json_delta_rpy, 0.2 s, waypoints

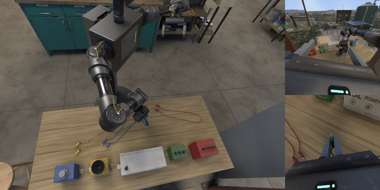R 478 -335 81, 60 -13 -79, -21 -98 -1, 12. L 387 65 527, 32 -94 -11, -93 -29 -23, 110. Camera 515 -710 1020, -15 51 -85, 88 46 12

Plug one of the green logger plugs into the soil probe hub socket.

{"right": {"position": {"x": 58.1, "y": 19.7, "z": -3.3}, "rotation": {"roll": -0.9, "pitch": 0.4, "yaw": -11.8}, "grip": 0.00}, "left": {"position": {"x": -0.5, "y": 1.0, "z": -1.3}, "rotation": {"roll": 0.0, "pitch": 0.1, "yaw": -0.1}}}
